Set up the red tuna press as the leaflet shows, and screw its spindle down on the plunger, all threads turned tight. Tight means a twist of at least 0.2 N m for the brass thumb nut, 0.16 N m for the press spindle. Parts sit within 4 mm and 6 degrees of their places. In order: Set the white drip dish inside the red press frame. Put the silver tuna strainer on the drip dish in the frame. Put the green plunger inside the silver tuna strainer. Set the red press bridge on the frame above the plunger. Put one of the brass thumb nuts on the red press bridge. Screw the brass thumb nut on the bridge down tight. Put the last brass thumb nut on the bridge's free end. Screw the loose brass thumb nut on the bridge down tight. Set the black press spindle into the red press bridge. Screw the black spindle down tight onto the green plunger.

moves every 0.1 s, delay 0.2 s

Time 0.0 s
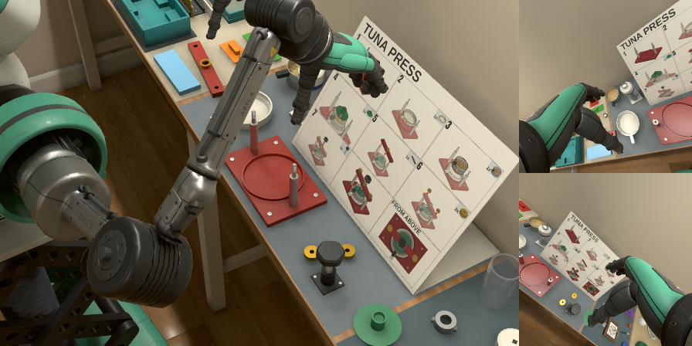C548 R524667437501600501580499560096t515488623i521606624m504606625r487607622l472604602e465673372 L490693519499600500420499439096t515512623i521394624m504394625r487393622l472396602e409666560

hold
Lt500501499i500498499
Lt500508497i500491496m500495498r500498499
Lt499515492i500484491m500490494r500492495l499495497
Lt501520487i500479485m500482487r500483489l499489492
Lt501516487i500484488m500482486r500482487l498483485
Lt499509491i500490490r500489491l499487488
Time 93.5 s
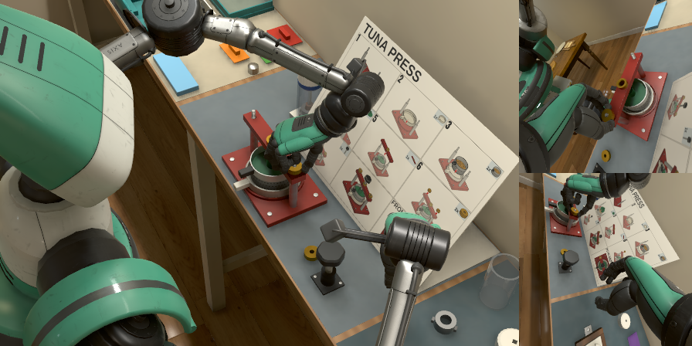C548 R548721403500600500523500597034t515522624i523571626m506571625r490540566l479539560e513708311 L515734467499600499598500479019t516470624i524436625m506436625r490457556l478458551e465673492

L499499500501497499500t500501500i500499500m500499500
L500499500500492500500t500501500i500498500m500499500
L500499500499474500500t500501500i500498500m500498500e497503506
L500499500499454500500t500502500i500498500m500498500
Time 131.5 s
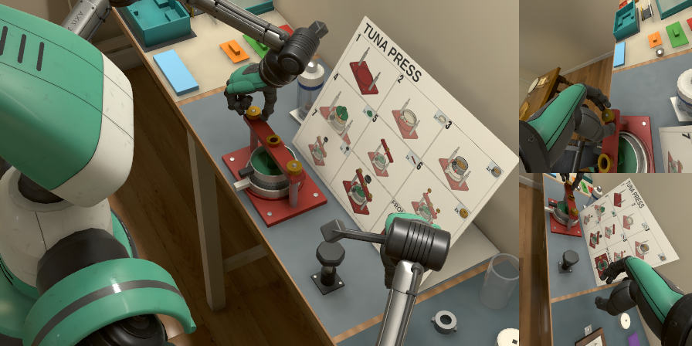C548 R548721404500600500523500597034t515522624i523571626m506571625r490540566l479539560e513708311 L496733503500600500584500445032t515476624i524430625m506429626r490460566l479461559e441661510

hold
hold
L499500499
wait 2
Li500499500m500501499
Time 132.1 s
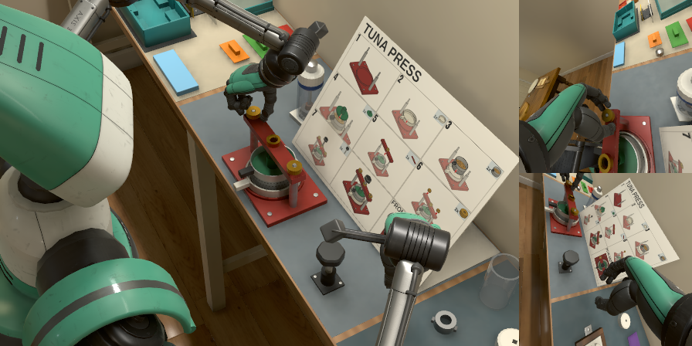C548 R548721403500600500523500597034t515522624i523571626m506571625r490540566l479539560e513708311 L496733502500600500584500445032t515476624i524430625m506429626r490460566l479461559e441662511

Lt500495500i500504500m500506499
L500500500500501500500m500505500
Lm500504500
L500500500500501500500t500501500i500504500m500503500
L500500500500503500500t501494499i499502500m500503499
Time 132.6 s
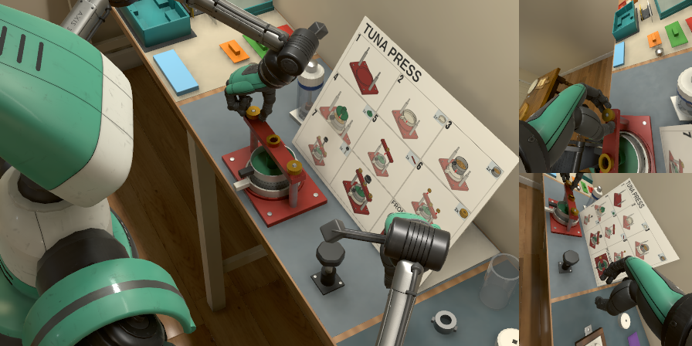C548 R548721403500600500523500597034t515522624i523571626m506571625r490540566l479539560e513708311 L496733502500600500583500444024t515473624i524434625m506434625r490460566l479461559e441662511

L500500500500508500500t502483495i499507498m499507497r500500497l500500498
L500500500500527500500t503474491i498510496m499510495
L499499501500547500500i499511497r500500497l501500497e479492507
L499499501500556500500t502474491i498513496m500512496r500500497
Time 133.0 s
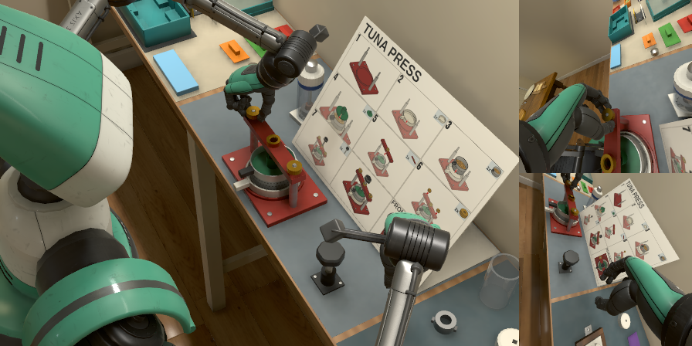C548 R548721403500600500523500597034t515522624i523571626m506571625r490540566l479539560e513708311 L496734502500600500571500430020t515470624i523435625m506436624r490460564l479461558e439661511

L500499501500558500500t503471489i498515495m500513495r500500497l501499498e463497514
L500499501500558500500t503469487i498516494m500514494r500500497l500500498
L501499500500558499500t503471488i498515495m500512495r500500497l500500498e448528525
L501499500501558499500t503473490i498514496m500511496l500500498
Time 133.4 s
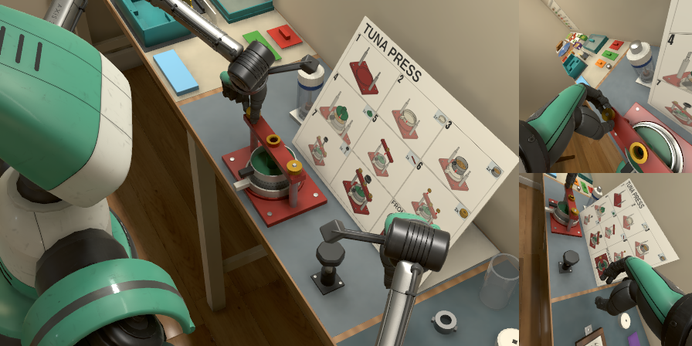C548 R548720403500600500523500597034t515522624i523571626m506571625r490540566l479539560e513708311 L496734503499600499495499400019t515470624i524435625m506437624r490460560l479460555e424660517

L501499500501558499500t503476491i498513496m500511496r500499497l500499498
L501499498501557499500t504477492i498512497m500510496l500499498e445541510
L501499498500556500500t503481494i499510497m500508497
L500499499500553500500t504483495i499509498m500508497r499499499l500499499
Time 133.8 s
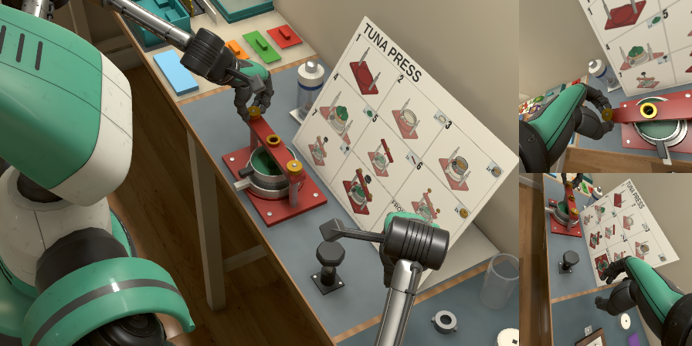C548 R548720404500600500523500597034t515522624i523571626m506571625r490540566l479539560e513708311 L496734503499600500422499438019t513470624i523435625m506436625r491459557l479459552e400677525

L501499498500549499500t503485495m500507497
L501499498500547499500i499508497r499498499
L500499498500547499500t503485496
L500499498500547500500t504483495
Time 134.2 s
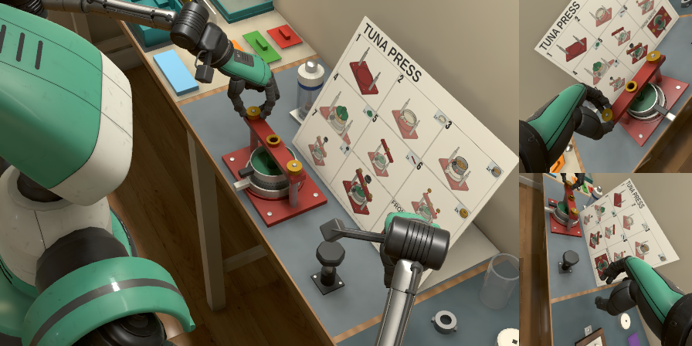C548 R548721404500600500523500597034t515522624i523571626m506571625r490540566l479539560e513708311 L496734503499600500400499507020t514471624i524435625m505436625r490458556l478458551e390685525

L500499498500549500500t504479493i498510497m500509496
L500498498500552500500t504476492i498511497m500510496
L500498498500555500500t504475491i498513496m500511496
L500499498500557500500e549490501
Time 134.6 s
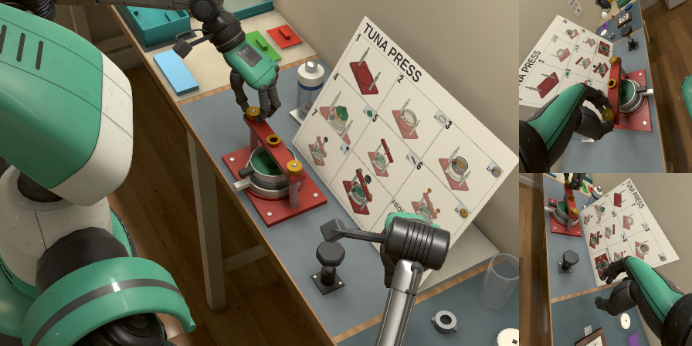C548 R548721404500600500523500597034t515522624i523571626m506571625r490540566l479539560e513708311 L496734503500600500429500571019t514470624i524435625m505437625r490457556l478458551e398683526

L499499498500559500500t503476492m500510496
L499498498501559500500t503477492i498512496m500509496
L499499498501559501500t503478493i498511497m501508497e551496489
L498499499501559501500t503480493m501507497e548491485
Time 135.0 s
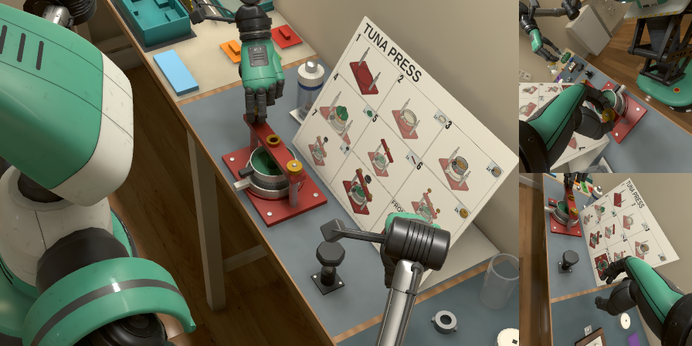C548 R548721404500600500523500597034t515522624i523571626m506571625r490540566l479539560e513708311 L497734503501600500507500600019t515471624i524435625m505438625r490457556l478458551e419681525

L498499499501559501500t502481494i499510497
L498499499502559500500i499509497m500506497e535492484
L498499500502558500500t502482494e527489485
L498499500502558500500t501482495m500506498e520481486
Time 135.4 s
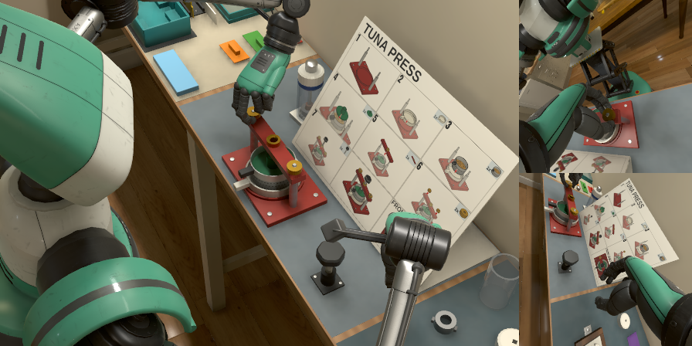C548 R548721403500600500523500597034t515522624i523571626m506571625r490540566l479539560e513708311 L497734502501600499580500560020t515471624i524435625m506437625r490457556l478458551e437678519

L499499501502542501500t501481494e511483489
L499498501501518501500t502480493i498510497m500507497
L499499501t502481494
Lt502486496i499507498m500505498
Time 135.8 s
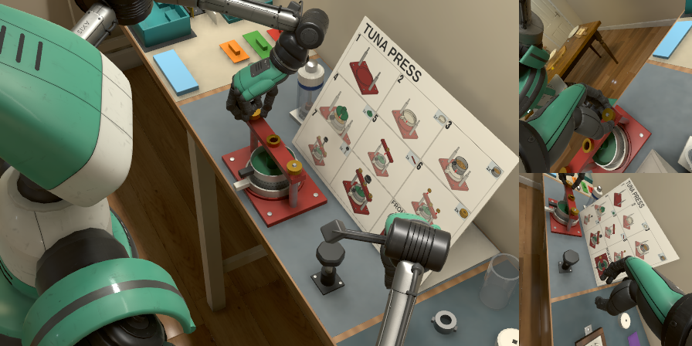C548 R548721403500600500523500597034t515522624i523571626m506571625r490540566l479539560e513708311 L496734502500600500600500505020t515471624i524435625m506437625r490457556l478458551e442673514

hold
Lt501493498i500503499m500502499
Lt499500500i499500500m500500499
L499499501500497500500t500501500i500499500m500499500
L499499501500494500500t500501500i500498500m500499500
L500499500500479500500t500501500i500497500m500498500
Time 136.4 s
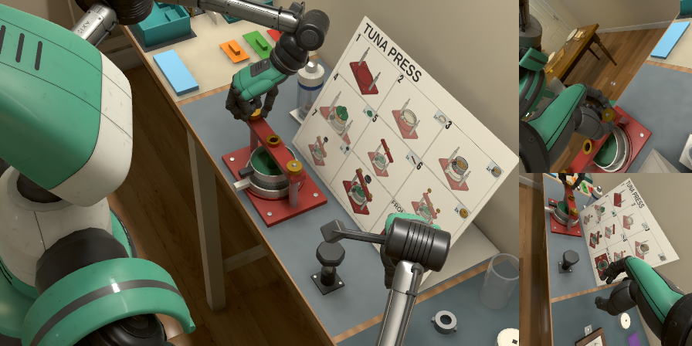C548 R548721403500600500523500597034t515522624i523571626m506571625r490540566l479539560e513708311 L496734502500600500600500506023t514473624i523434625m506436625r490457556l478458551e442673515

L500500500500458499500t501503500i500496500m500496500e491503507
L499500501500445500500i500498500
Re501499500 L499499501499442500500m500497500r500501502l500501502e473503514
L499500500499441500500r500502506l500501503
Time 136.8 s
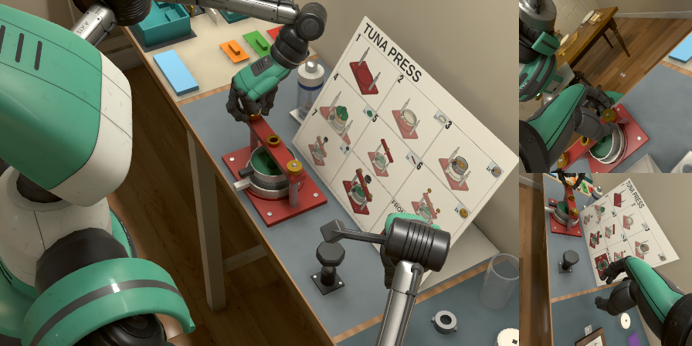C548 R548721403500600500523500597034t515522624i523571626m506571625r490540566l479539560e512707311 L496734502500600500589500546029t515476625i524431625m506433625r490457556l478458551e438674517

L499499500499441500500m500499500r500501505l501503504e457502515
L500498500499441499500i500499500l501501505
L499499500499441499500r500500502
L499499500499441499500r500500502l500499503
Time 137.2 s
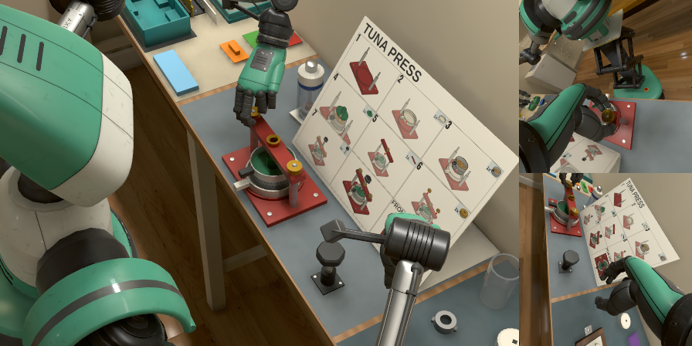C548 R548721404500600500523500597034t515522624i523571626m506571625r490540566l479539560e513708311 L496734503499600500523500597031t515477624i524430625m506430625r490459561l478461555e421675524

L499499500499442499500m500499500r500500502l500500502
L500499499500444499500r500500502
L500499499500446499500r500500502
L500499499499449499500
